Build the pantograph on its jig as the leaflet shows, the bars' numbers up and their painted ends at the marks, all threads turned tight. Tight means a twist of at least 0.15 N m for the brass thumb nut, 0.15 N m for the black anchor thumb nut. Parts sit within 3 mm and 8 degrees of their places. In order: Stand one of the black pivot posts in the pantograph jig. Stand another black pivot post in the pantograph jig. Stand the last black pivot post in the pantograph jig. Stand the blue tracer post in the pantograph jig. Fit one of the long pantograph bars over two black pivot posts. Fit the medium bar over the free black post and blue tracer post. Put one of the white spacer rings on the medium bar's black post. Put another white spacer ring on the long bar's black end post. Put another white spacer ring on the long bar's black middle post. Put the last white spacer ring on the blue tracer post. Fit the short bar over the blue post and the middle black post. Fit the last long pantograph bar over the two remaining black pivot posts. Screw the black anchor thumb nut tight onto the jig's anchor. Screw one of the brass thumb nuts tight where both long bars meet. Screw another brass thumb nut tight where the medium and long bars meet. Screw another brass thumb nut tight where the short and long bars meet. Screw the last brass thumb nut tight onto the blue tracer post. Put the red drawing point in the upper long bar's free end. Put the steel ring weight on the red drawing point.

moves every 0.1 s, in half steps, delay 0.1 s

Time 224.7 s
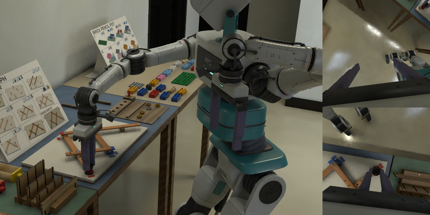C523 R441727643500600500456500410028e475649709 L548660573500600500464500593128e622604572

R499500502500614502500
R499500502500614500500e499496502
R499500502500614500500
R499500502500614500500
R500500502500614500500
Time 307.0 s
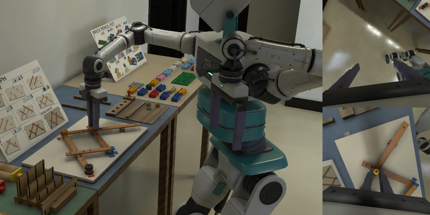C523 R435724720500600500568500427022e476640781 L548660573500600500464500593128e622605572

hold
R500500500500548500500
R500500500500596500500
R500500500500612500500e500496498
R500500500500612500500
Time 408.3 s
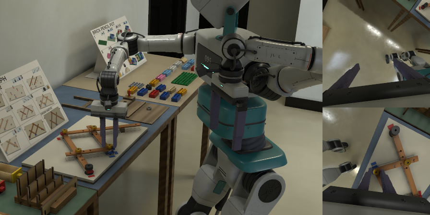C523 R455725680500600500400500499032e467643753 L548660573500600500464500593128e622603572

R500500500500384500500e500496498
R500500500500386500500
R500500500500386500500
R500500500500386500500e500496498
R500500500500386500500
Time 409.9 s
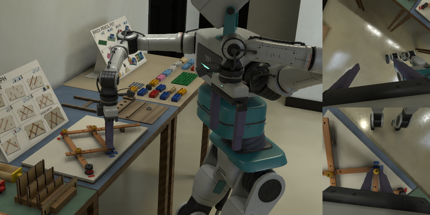C523 R455724680500600500514500401022e467642753 L548660573500600500464500593128e622603572

R502500500500610500500
R501500498500612500500e500500500
R501500498498612500500
R501500498498610500500
R500500498498610500500e500502500
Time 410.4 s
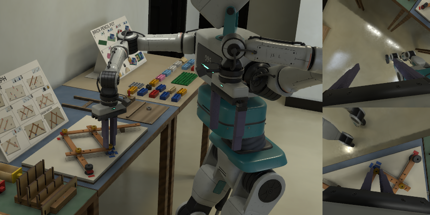C523 R455724680500600500421500439022e467643753 L548660573500600500464500593128e622603572

R499500496500612498500
R499500496500612500500
R499500496498612500500e500502500
R499500496498612500500
R497500497498612500500
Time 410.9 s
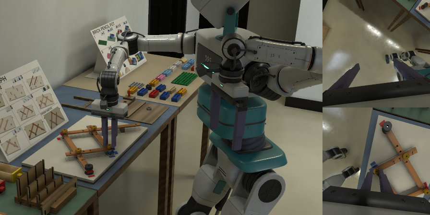C523 R455725680500600501408500538022e467643753 L548660573500600500464500593128e622603572

R497500497498612500500e500504502
R497500497498612500500
R495502497499612502500
R495502497500612502500e500500502
R495502497500612500500
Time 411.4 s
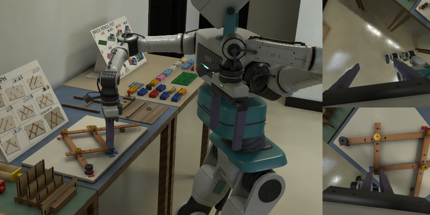C523 R455725680500600500487500599022e467645753 L548659573500600500464500593128e622603572

R498502499498612500500
R501500498498612500500
R501500498498612500500e500502502
R500500498500604500500
R498500499500566500500
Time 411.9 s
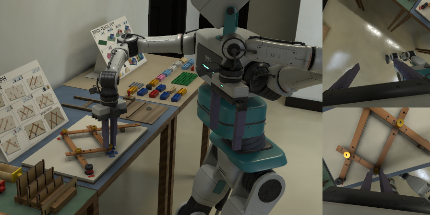C523 R455725680500600500579500561023e467646753 L548659573500600500464500593128e622603572

hold
R498500499499504502500
hold
hold
R498500499500500500514
hold
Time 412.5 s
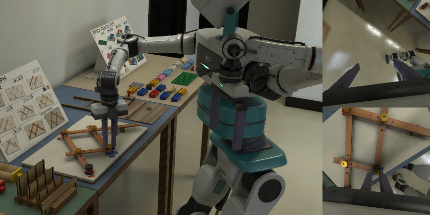C523 R455725680500600500590500544022e467646753 L548660573500600500464500593128e622603572

hold
hold
hold
hold
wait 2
R500488502
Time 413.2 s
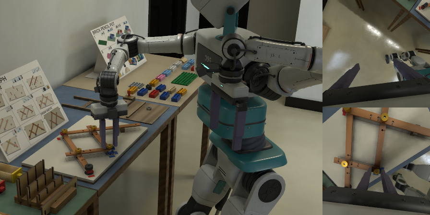C523 R455725680500600500590500544036e467646753 L548660573500600500464500593128e622603572

R500474502
R499454506
R502442516500500500488
R502450543
R505470569e513478569
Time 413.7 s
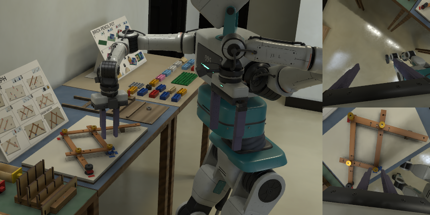C523 R455714683500600500590500544036e467642756 L548660573500600500464500593128e622603572

R507488595
R509496611
R507498620
R507500622
R509502619
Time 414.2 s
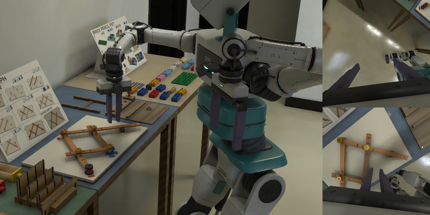C523 R457711711499600499590501544024e476640781 L548660573500600500464500593128e622603572

R509502619e572492591
R509500621
R509500619
R507502622
R507500622
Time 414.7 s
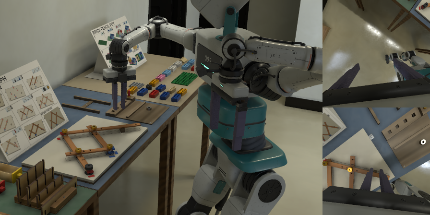C523 R459711744500600499590501544024e497639806 L548660573500600500464500593128e622603572

R509500619
R509500619
R507500620
R507500620
R507500620e566502517
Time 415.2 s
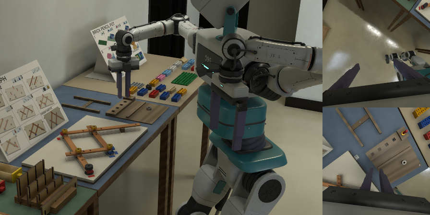C523 R461711777500600499590500544024e522638818 L548660573500600500464500593128e622603572

R507500620e559504512
R507500620e549502508
R508500617e539498507
R508502609e525498502
R507506595e517500504
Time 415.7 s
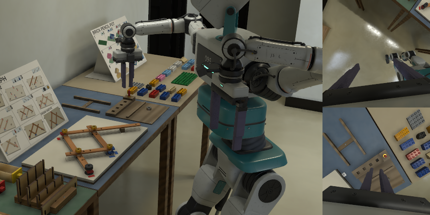C523 R463711810500600499590500544024e537638821 L548659573500600500464500593128e622603572

R505518569e506502501
R503530545e500500502
R499530523e499500502
R500522508e499500502
R500512500e498502500
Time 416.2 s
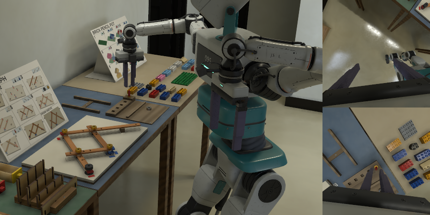C523 R464717824500600500590500544024e539638821 L548660573500600500464500593128e622603572

hold
hold
hold
hold
R500510500e500514500 Le499508502
R500522498
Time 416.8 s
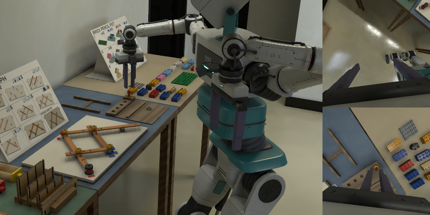C523 R464718823500600500590500544024e539639821 L548660573500600500464500593128e622603572

R500532498
R500538498
R500534500
R498522500
hold
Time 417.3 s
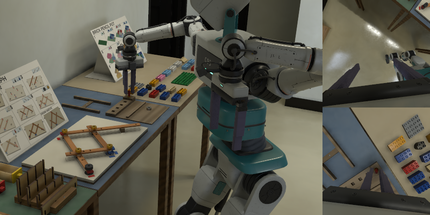C523 R464726823500600500590500544024e537640821 L548660573500600500464500593128e622604572

R500502500
R500500500500500500476
hold
hold
hold
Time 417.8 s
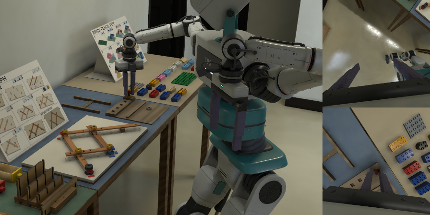C523 R464728823500600500590500544012e537640821 L548660573500600500464500593128e622604572

hold
hold
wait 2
R500488500
R500472500
R501448498
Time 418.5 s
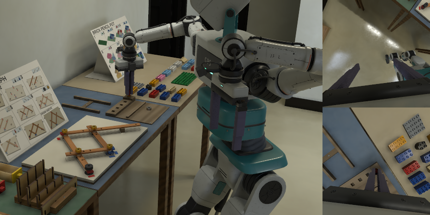C523 R464726823500600500590500544009e537640821 L548660573500600500464500593128e622604572

R501430489
R504432468e513504501
R509448444
R512470415
R516490391
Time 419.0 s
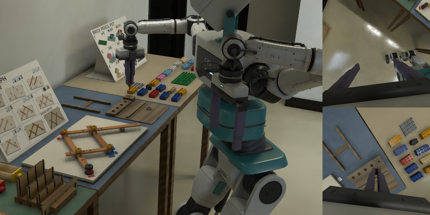C523 R465710814499600501590500544009e540640822 L548660573500600500464500593128e622604572

R518500380
R517502378e475504500
R517500376e462506497
R517500376e451504494
R519502378
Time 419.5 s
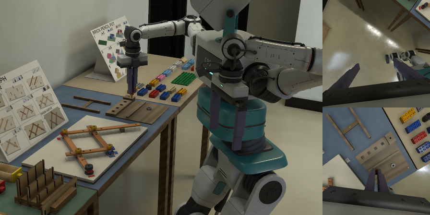C523 R470710782500600501590500544009e535640821 L548659573500600500464500593128e622604572

R517502378
R517500378
R516500381
R514502391
R514506408
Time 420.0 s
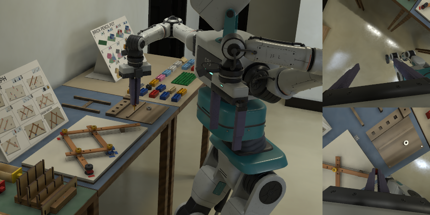C523 R475710749500600501590500544009e514640816 L548660573500600500464500593128e622604572

R510518434
R506532459e461502477
R503532481
R501522494
R500512500
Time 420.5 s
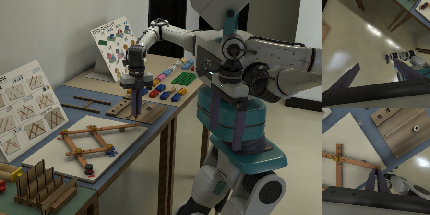C523 R477716736500600500590500544009e499642807 L548660573500600500464500593128e622604572

hold
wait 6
R500502498
R500504498499500502500
R500504500
R500506502
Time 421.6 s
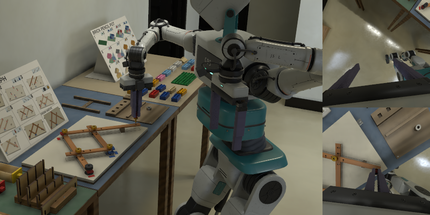C523 R477717736499600500590501544009e499642807 L548660573500600500464500593128e622604572

R500508500
R500510500
R500510500
R500510500
R500510500
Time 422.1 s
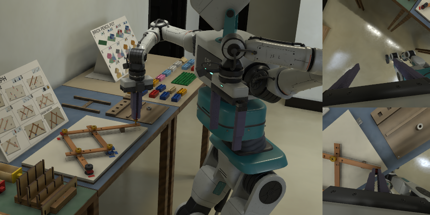C523 R477719736499600500590501544009e499643808 L548660573500600500464500593128e622604572

R498510500
R498508500
R500508498
R500510498
R498512500
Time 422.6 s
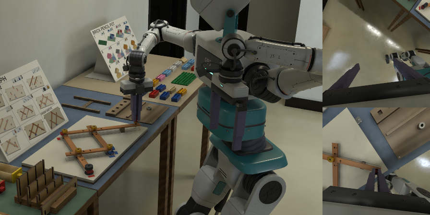C523 R477722736499600500590501544009e499643807 L548660573500600500464500593128e622604572

R498510500
R498508500
hold
hold
R500500500
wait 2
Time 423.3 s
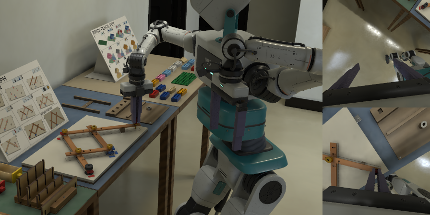C523 R477724736499600499590501544009e499644807 L548660573500600500464500593128e622604572

hold
R500500500500500500515
R498502499
hold
hold
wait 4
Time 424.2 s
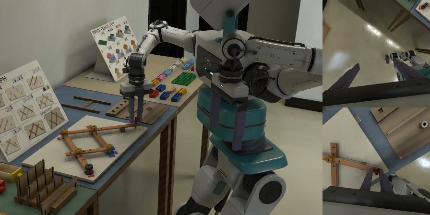C523 R477724736499600499590501544024e499644807 L548660573500600500464500593128e622604572

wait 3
R502500501
hold
R500500500
hold
hold
R500490500
R500476500500500500514
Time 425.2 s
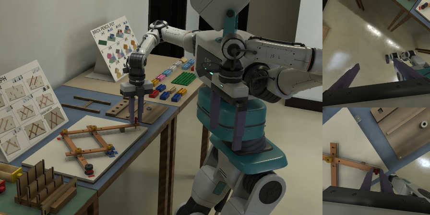C523 R477724736499600500590501544024e499644807 L548660573500600500464500593128e622604572

R501456506
R500442516
R502452541
R505470569
R507486595501498498500
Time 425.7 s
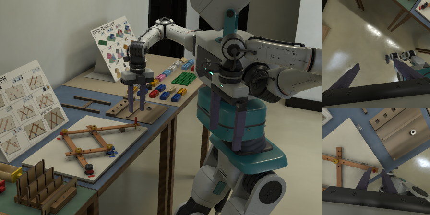C523 R477712742499600499590501544038e505641811 L548660573500600500464500593128e622604572

R512496615
R518502621e629496538
R524502622e630498526
R529500618500498500500
R533502617
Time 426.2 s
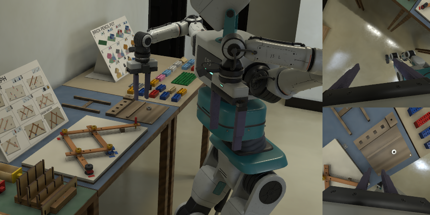C523 R482711774500600499589501545038e537640821 L548659573500600500464500593128e622604572

R532518605
R528534588e562500491
R519548559
R508556533
R503546514
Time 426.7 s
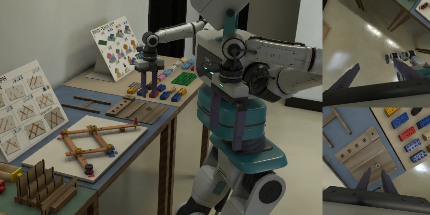C523 R489720797500600499589501546038e559638820 L548660573500600500464500593128e622604572

R501528504
R500514502502500500500
hold
hold
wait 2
R502510500
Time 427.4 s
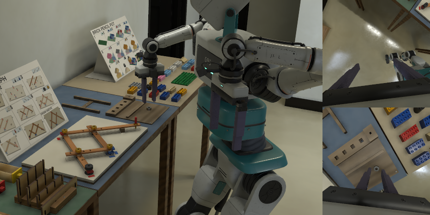C523 R489725798500600500589500546038e558638820 L548660573500600500464500593128e622604572

R501522498
R502534500e492504502
R500540500e490510502
R500532498
R500520500
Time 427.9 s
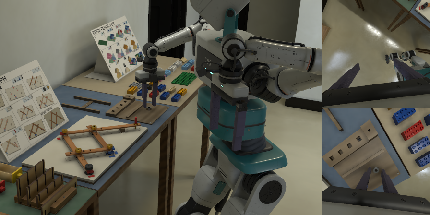C523 R490732798500600500589500546038e556639821 L548660573500600500464500593128e622604572

hold
R500502500
hold
R500500500500500500462
hold
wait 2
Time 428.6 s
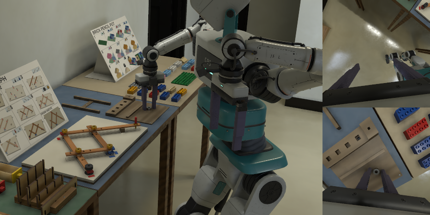C523 R490735798500600500589500546038e555639821 L548660573500600500464500593128e622604572

hold
hold
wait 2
R500490500
R500474500
R500452498
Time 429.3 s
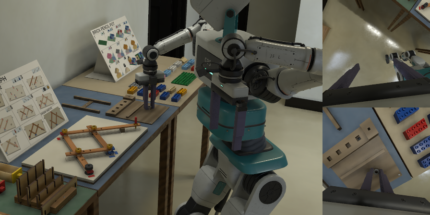C523 R490733798500600500589500546023e556639821 L548660573500600500464500593128e622604572

R499434496
R496422484e510500498
R492420469e498506500
R482434443
R474452420
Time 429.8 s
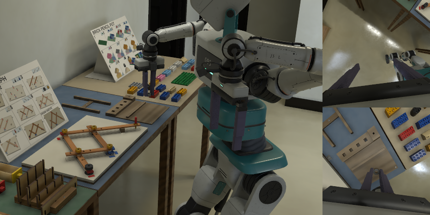C523 R488714793500600500589500546023e559638820 L548660573500600500464500593128e622604572

R470474402
R467490393
R470498388
R474500387
R480500387
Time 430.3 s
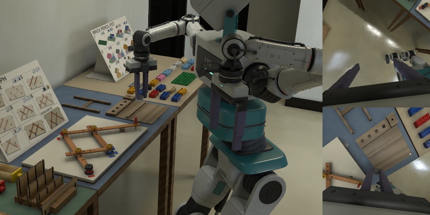C523 R480709765501600501589499546023e533639821 L548660573500600500464500593128e622604572

R487500390
R492502401
R494506417
R496520443
R498532466e463502476
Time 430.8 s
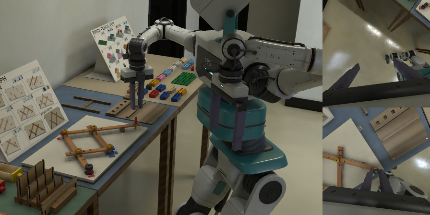C523 R477710739500600500589500546023e504642810 L548660573500600500464500593128e622604572

R500530484
R499520494
R500512500
hold
hold
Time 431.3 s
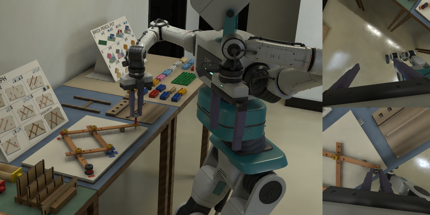C523 R477716735500600500589500546023e499642807 L548660573500600500464500593128e622604572

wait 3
R500500502
R501502504
R500504502
R500506500
R500508500
R500508500
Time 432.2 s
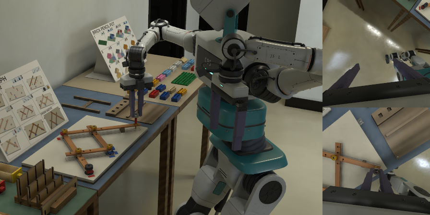C523 R477717736500600500589500546023e499642807 L548660573500600500464500593128e622604572

R500510500
R500510500
R500510500
R500510500
R500510500
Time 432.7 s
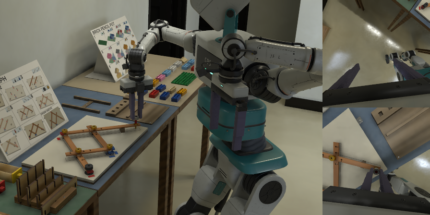C523 R477720736500600500589500546023e499643807 L548660573500600500464500593128e622604572

R500510500
R500510500
R500510500
R500510500
R500510500
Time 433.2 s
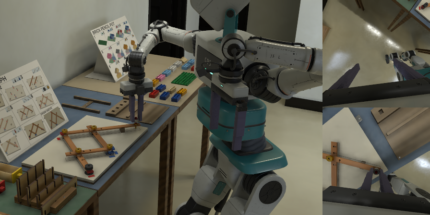C523 R477723736500600500589500546023e499644807 L548660573500600500464500593128e622604572

R500510500
R500506500
hold
hold
R500500500500500500516
hold
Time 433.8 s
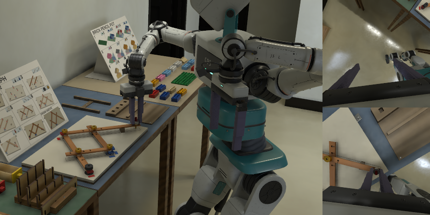C523 R477725736500600500589500546023e499644807 L548660573500600500464500593128e622604572

hold
hold
hold
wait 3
R500490500
R500474500
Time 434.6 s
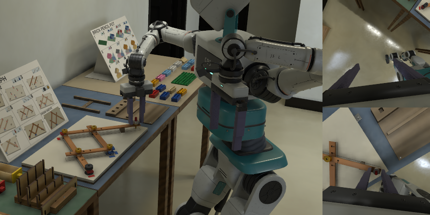C523 R477725736500600500589500546039e499644807 L548660573500600500464500593128e622604572

R500454500
R500436500
R498424507
R496420517502500500540
R492420533502500500540
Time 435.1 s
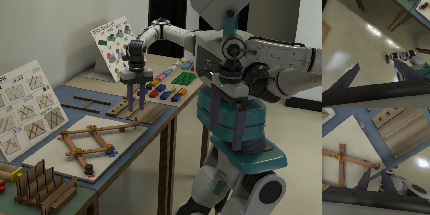C523 R477708737500600500589500546039e500641808 L548660573500600500464500593128e622604572

R487424547500500500540
R485432557500500500540
R484442562500500500521
R485454555
R488464544
